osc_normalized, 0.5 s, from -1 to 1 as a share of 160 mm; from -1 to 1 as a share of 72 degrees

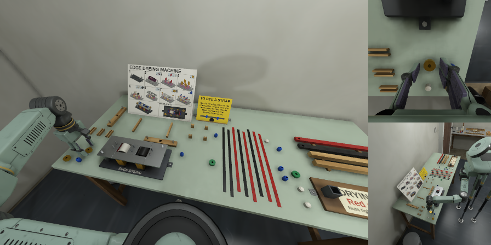R 665 399 34, 0 0 -100, -94 34 0, 46. Base. Camera 237 -12 552, 71 -11 -70, -15 -99 0

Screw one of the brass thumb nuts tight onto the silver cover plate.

[-0.001, 0.002, -0.063, 0.000, 0.000, 0.000, 0.24, 0.000, 0.000, 0.000]
